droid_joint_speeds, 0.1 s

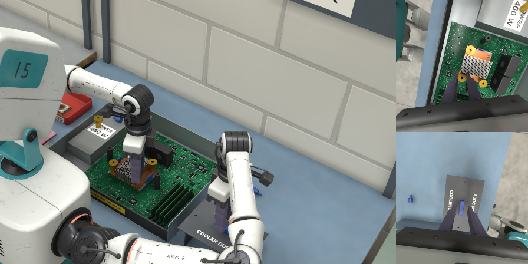R joints 134 71 -116 113 -72 100 -52, 378 -356 81, 0 0 -100, -100 -3 0, 35. L joints 99 1 -81 87 -82 99 -156, 387 -69 54, 0 0 -100, 90 44 0, 25. Torso joints 217. Base. Camera -529 -819 1265, 64 40 -66, 58 -81 7

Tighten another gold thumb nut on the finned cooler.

[0.00, 0.00, 0.00, 0.00, 0.00, 0.00, 0.00, 0.73, 0.00, 0.00, 0.00, 0.00, 0.00, 0.00, 0.00, 0.73, 0.000, 0.000, 0.000, 0.00]
